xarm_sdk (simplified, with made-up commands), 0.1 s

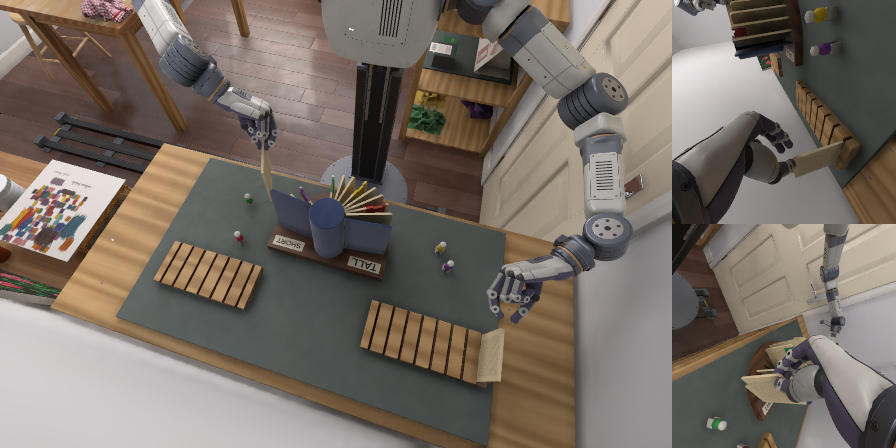R 459 -187 1072, 37 20 -91, -39 92 5, 0, tips 15 40 124, 24 55 126, 6 55 125, -10 42 56, -22 41 51. L 692 412 1017, 86 -7 -51, 8 100 -1, 15, tips 15 -32 125, 24 -62 126, 6 -62 125, -10 -40 66, -21 -39 60. Base. Camera 910 128 1678, -43 -13 -89, -27 96 -1
right.set_servo_cartesian([458.5, -187.0, 1071.5, 177.1, 24.7, -158.3])
right.set_gripper_position(0)
right.move_thumb(14.7, 40.1, 124.2)
right.move_index(23.6, 54.9, 125.5)
right.move_middle(5.9, 55.0, 125.2)
right.move_ring(-9.7, 42.1, 55.9)
right.move_little(-21.9, 41.5, 51.2)
left.set_servo_cartesian([692.1, 411.9, 1017.2, -179.1, 59.6, 176.3])
left.set_gripper_position(136)
left.move_thumb(14.9, -31.7, 124.7)
left.move_index(23.5, -61.8, 125.7)
left.move_middle(6.0, -62.2, 125.4)
left.move_ring(-9.7, -40.2, 66.1)
left.move_little(-21.2, -38.7, 59.6)
base.move(0.0, 0.0, 0.0)

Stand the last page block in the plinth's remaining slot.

right.set_servo_cartesian([416.2, -152.2, 1062.6, 176.9, 25.1, -153.5])
right.move_thumb(16.8, 57.6, 117.1)
right.move_index(21.8, 46.6, 121.9)
right.move_middle(5.4, 46.7, 121.0)
right.move_ring(-9.8, 41.9, 56.0)
right.move_little(-21.6, 41.5, 51.1)
left.set_servo_cartesian([692.2, 411.8, 1017.0, -179.2, 59.6, 176.3])
left.set_gripper_position(138)
left.move_thumb(15.0, -31.9, 124.7)
left.move_index(23.5, -61.9, 125.7)
left.move_middle(6.0, -62.8, 125.4)
left.move_ring(-9.7, -39.9, 65.5)
left.move_little(-21.0, -38.7, 59.7)
base.move(0.0, -0.1, 0.0)
